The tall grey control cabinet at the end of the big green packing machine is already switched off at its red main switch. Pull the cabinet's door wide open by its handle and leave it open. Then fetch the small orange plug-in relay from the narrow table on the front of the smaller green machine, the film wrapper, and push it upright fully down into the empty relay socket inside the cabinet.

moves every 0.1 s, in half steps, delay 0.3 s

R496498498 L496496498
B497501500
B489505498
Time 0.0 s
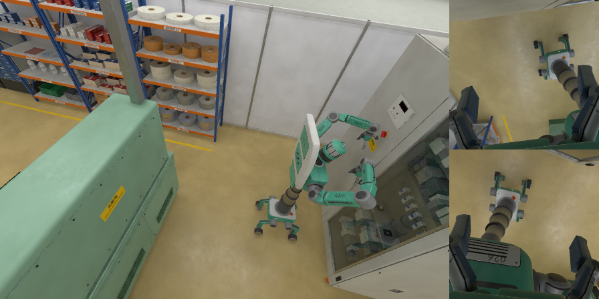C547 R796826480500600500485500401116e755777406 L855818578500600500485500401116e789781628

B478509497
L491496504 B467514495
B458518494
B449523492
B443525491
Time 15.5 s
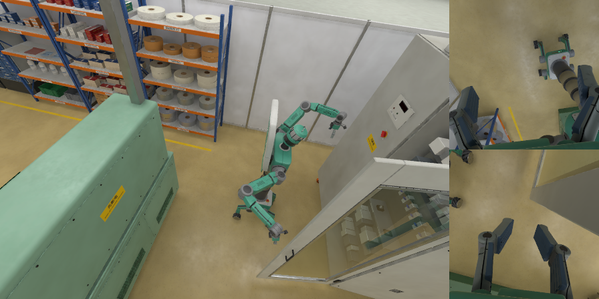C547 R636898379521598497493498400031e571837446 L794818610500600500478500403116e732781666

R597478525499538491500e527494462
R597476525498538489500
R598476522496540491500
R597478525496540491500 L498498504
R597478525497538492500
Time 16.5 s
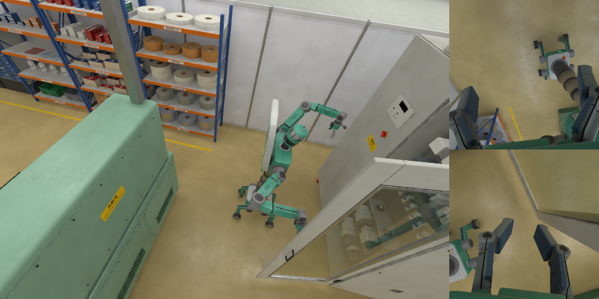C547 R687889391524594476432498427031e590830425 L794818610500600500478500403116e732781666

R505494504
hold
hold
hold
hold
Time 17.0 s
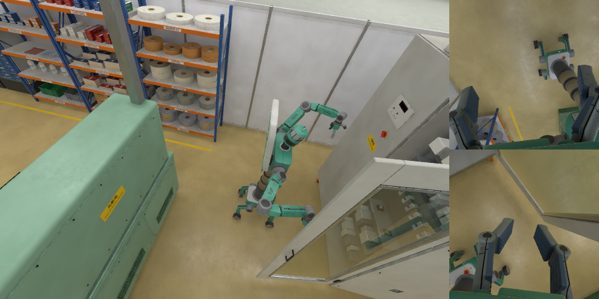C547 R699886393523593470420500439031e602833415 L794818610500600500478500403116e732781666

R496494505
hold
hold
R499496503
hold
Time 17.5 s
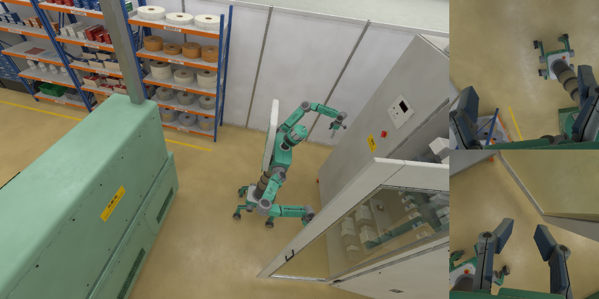C547 R699886394523593470421500439031e602833416 L794818610500600500478500403116e732781666

hold
B496501496
B490501489
B483502481
B477503474
B470505466
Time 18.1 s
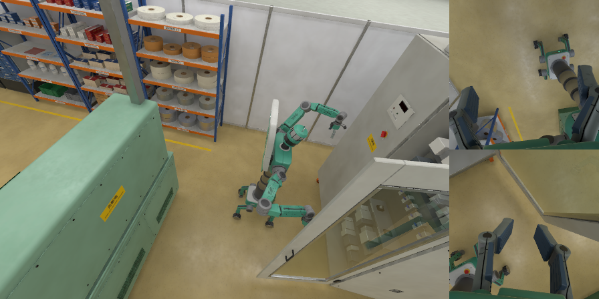C547 R698886394523593470420500440031e601833416 L794818610500600500477500403116e732781666

B463505459
B457506452
B452507446
B447509440
B442510434
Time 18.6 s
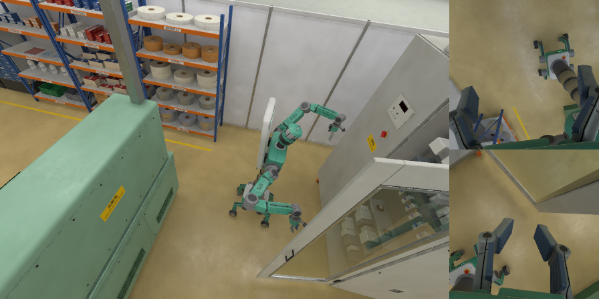C547 R669886395520593468415500448031e574833428 L786818601500600500468500405116e730781663

B437511429
B434512425
B431513421
B428513418
B426514415
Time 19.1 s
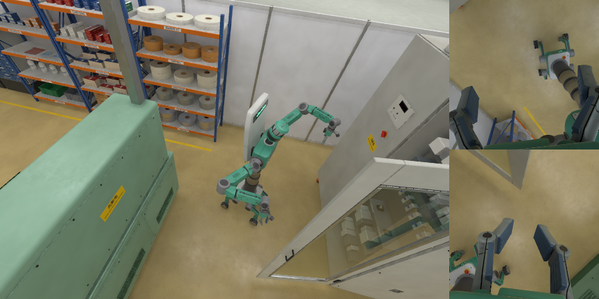C547 R606886409513593465405500468031e521833461 L766818584500600500448500415116e725781658

B424514414
B424514413
B424514413
B424515413
B425514415
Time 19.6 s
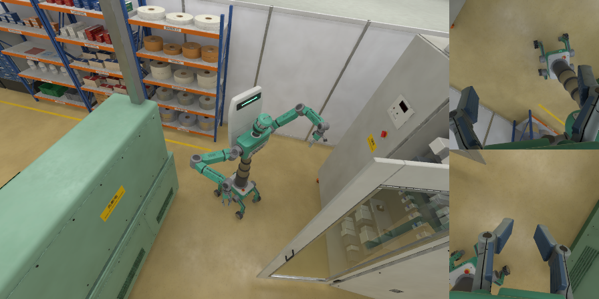C547 R530886449502593462400501497031e464833523 L733818570500600500425500433116e716781652

B427514417
B429513419
B431513421
B435511426
B439510431
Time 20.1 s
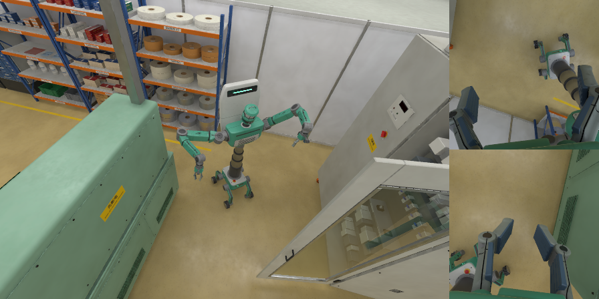C547 R467886511491593463404501527031e426833602 L697818566500600500409500459116e705781649

B443509436
B448509441
B454508447
B460506453
B465505460
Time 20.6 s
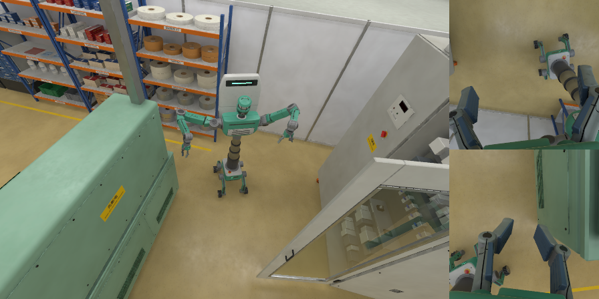C547 R431886578481593467414501551031e414833676 L667818571500600500401500484116e696781649

B471504468
B478503475
B485502483
B492501491
hold
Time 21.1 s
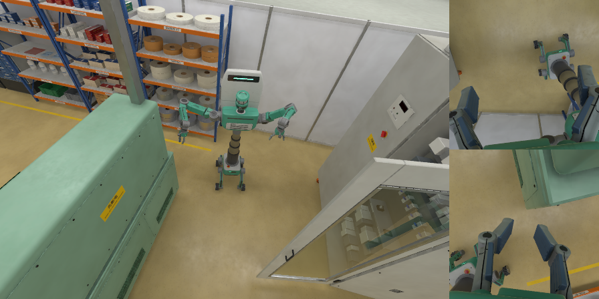C547 R417886622476593470423501564031e416833721 L650818578500600500400500500116e690781651

hold
hold
hold
hold
hold
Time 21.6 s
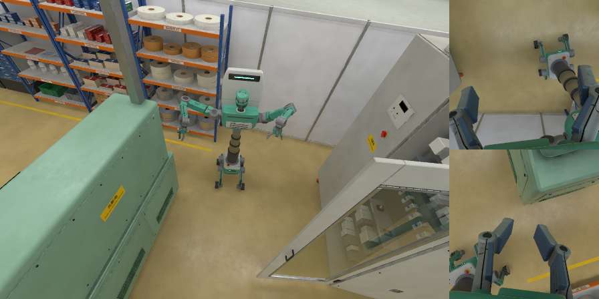C547 R415886631475593471425500566031e418833731 L646818579500600500400500503116e689781651

hold
hold
B500499500
B499496500
B497491500
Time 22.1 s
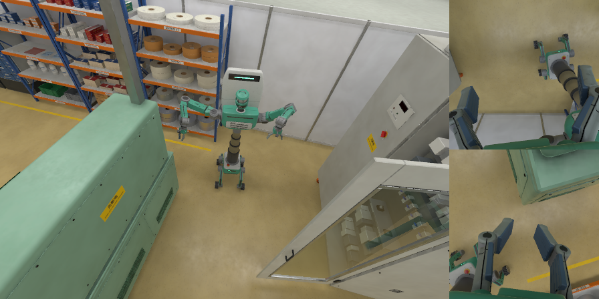C547 R415886631475593472425500566031e418833731 L646818579500600500400500503116e689781651

B495485500
B493480500
B492475500
B490470500
B489465499
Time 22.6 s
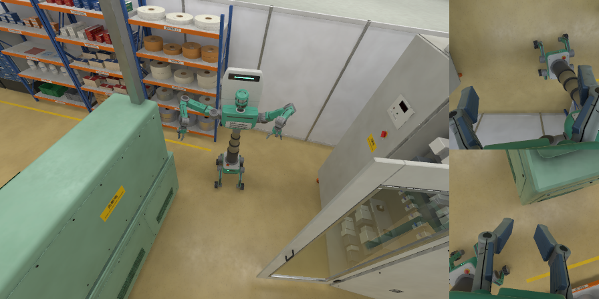C547 R413886632475593472425500566031e415833732 L644818580500600500400500503116e686781652

B487461499
B486457500
B485453500
B484449500
B482445499
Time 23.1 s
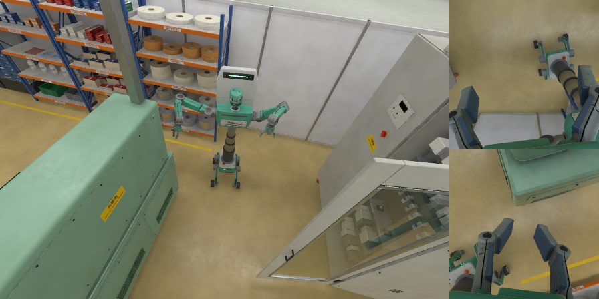C547 R397886638475593472425500566031e399833738 L628818586500600500400500503116e670780658

B481442499
B480439499
B479436500
B478433500
B477431500
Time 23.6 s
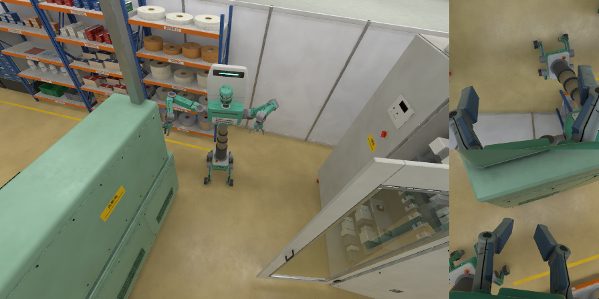C547 R371886647475593472425500566031e373833747 L602818595500600500400500503116e644781667

B477429499
B476427499
B476426499
B475425500
B475424500
